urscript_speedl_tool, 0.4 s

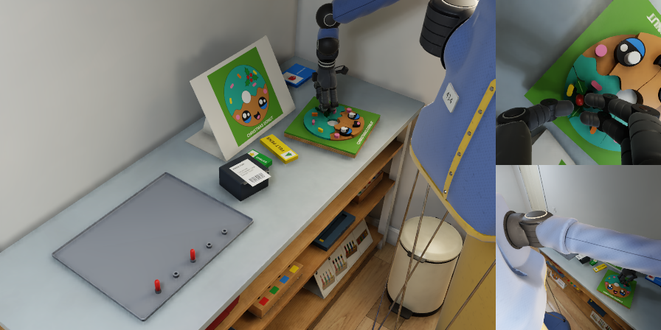R 296 1228 1882, 4 100 5, 24 4 -97, 13, tips 0 -19 159, 15 19 160, -15 14 158. Camera 1276, 1 63 78, 100 -1 0

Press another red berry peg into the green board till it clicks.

speedl(in_tool([0.000, -0.001, -0.021, 0.00, 0.00, 0.00]), a=5)
rq_move(232)
set_thumb([0.000, 0.000, 0.000])
set_index([0.000, -0.003, 0.001])
set_middle([0.000, 0.000, 0.000])
